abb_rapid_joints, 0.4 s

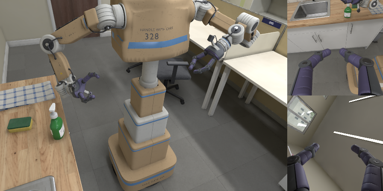R joints -41 59 -20 96 73 56 33, 278 -412 268, 75 47 47, -66 45 60, 71, tips 0 -44 146, 0 44 147. L joints 71 30 -48 110 -72 7 164, 370 12 324, 2 -82 -58, -100 2 -6, 18, tips 0 17 147, 0 -17 147. Torso joints 656. Camera 960 -550 776, -69 37 -62, 43 90 7
T_ROB_R: MoveAbsJ [-40.8,58.7,-20.3,96.0,73.0,56.1,32.6], vmax, fine, tool0;
T_ROB_R: g_MoveTo 71.4;
T_ROB_R: Set_thumb [0.0,-44.1,146.3];
T_ROB_R: Set_index [0.0,43.9,146.7];
T_ROB_L: MoveAbsJ [70.9,30.1,-47.9,110.5,-71.9,7.3,163.8], vmax, fine, tool0;
T_ROB_L: g_MoveTo 17.6;
T_ROB_L: Set_thumb [0.0,17.4,146.6];
T_ROB_L: Set_index [0.0,-16.8,146.7];
Set_torso [655.8];

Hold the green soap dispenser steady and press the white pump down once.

T_ROB_R: MoveAbsJ [-47.6,47.5,-19.4,104.8,69.6,39.4,5.9], vmax, fine, tool0;
T_ROB_R: g_MoveTo 71.2;
T_ROB_R: Set_thumb [0.0,-44.3,146.3];
T_ROB_R: Set_index [0.0,44.4,146.7];
T_ROB_L: MoveAbsJ [79.0,23.8,-57.5,100.1,-72.4,7.1,162.9], vmax, fine, tool0;
T_ROB_L: g_MoveTo 17.9;
T_ROB_L: Set_thumb [0.0,17.7,145.9];
T_ROB_L: Set_index [0.0,-17.2,146.8];
